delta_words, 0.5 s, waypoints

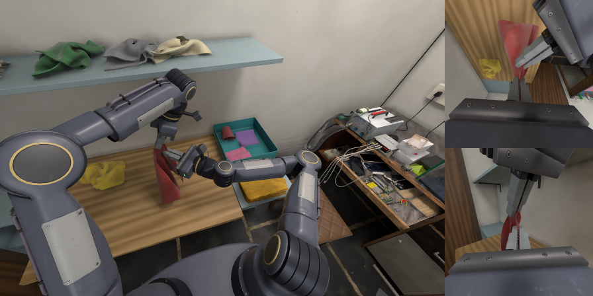R -200 445 391, -92 -4 40, 40 -6 92, 3. L -220 401 390, -47 87 -14, 28 0 -96, 2. Base. Camera 1571, 0 73 68, 100 0 0

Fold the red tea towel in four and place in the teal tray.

R left 1 up 2 near 1 tipnear 1 cw 2 open 1 L up 1 tipaway 0
